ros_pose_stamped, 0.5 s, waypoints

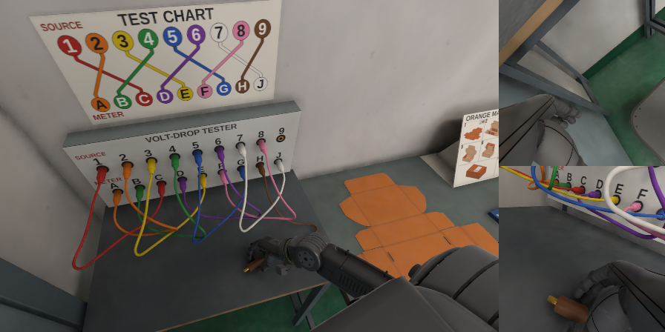R 353 -168 875, -6 46 -88, 99 13 0, 29, tips 12 19 104, 20 60 105, 5 60 105, -9 34 55, -18 33 50. L 123 222 793, -34 7 -94, -94 4 34, 81, tips 13 10 103, 18 -89 104, 3 -90 105, -11 -90 102, -24 -88 86. Base. Head -26 47. Camera 121 -35 1573, 61 -30 -73, -43 -90 0
right_pose: {position: {x: 0.3529, y: -0.1684, z: 0.8754}, orientation: {x: -0.641, y: -0.728, z: -0.159, w: 0.181}}
right_gripper: {position: 0.0289}
right_thumb: {thumb_x: 0.0123, thumb_y: 0.0187, thumb_z: 0.1040}
right_index: {index_x: 0.0200, index_y: 0.0601, index_z: 0.1052}
right_middle: {middle_x: 0.0051, middle_y: 0.0603, middle_z: 0.1048}
right_ring: {ring_x: -0.0087, ring_y: 0.0337, ring_z: 0.0554}
right_little: {little_x: -0.0182, little_y: 0.0325, little_z: 0.0501}
left_pose: {position: {x: 0.1226, y: 0.2222, z: 0.7927}, orientation: {x: 0.678, y: -0.714, z: -0.143, w: 0.102}}
left_gripper: {position: 0.0806}
left_thumb: {thumb_x: 0.0128, thumb_y: 0.0104, thumb_z: 0.1033}
left_index: {index_x: 0.0177, index_y: -0.0892, index_z: 0.1042}
left_middle: {middle_x: 0.0034, middle_y: -0.0896, middle_z: 0.1053}
left_ring: {ring_x: -0.0105, ring_y: -0.0901, ring_z: 0.1021}
left_little: {little_x: -0.0237, little_y: -0.0880, little_z: 0.0857}
base: {forward: 0.0000, left: 0.0000, turn_left: 0.000}
head: {pan: -0.449, tilt: 0.820}

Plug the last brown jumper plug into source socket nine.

right_pose: {position: {x: 0.3529, y: -0.1684, z: 0.8754}, orientation: {x: -0.641, y: -0.728, z: -0.159, w: 0.182}}
right_gripper: {position: 0.0013}
right_thumb: {thumb_x: 0.0134, thumb_y: 0.0325, thumb_z: 0.1021}
right_index: {index_x: 0.0191, index_y: 0.0504, index_z: 0.1043}
right_middle: {middle_x: 0.0053, middle_y: 0.0519, middle_z: 0.1039}
right_ring: {ring_x: -0.0087, ring_y: 0.0337, ring_z: 0.0534}
right_little: {little_x: -0.0172, little_y: 0.0325, little_z: 0.0486}
left_pose: {position: {x: 0.1222, y: 0.2221, z: 0.7929}, orientation: {x: 0.678, y: -0.714, z: -0.143, w: 0.103}}
base: {forward: 0.0006, left: -0.0001, turn_left: 0.001}
